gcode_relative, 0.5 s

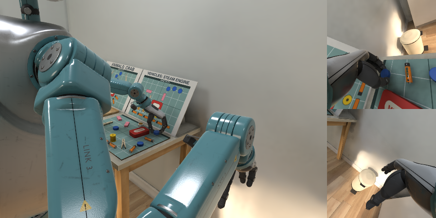R 351 -444 884, 0 0 -100, 100 0 0, 96, tips 15 -12 123, 21 106 124, 4 106 125. L 589 83 774, 0 1 -100, -71 70 1, 24, tips 15 -27 124, 24 -66 125, 7 -65 125. Base. Camera -80 -613 1242, 67 66 -34, 71 -70 4

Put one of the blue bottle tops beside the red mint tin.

T2 G91 G1 X-0.4 Y-0.2 Z-11.4 A0.0 B0.0 C0.0 S25.6
T2 M100 (thumb) -1.0 9.7 2.0
T2 M100 (index) 1.2 -7.1 1.6
T2 M100 (middle) 0.1 -4.8 1.3
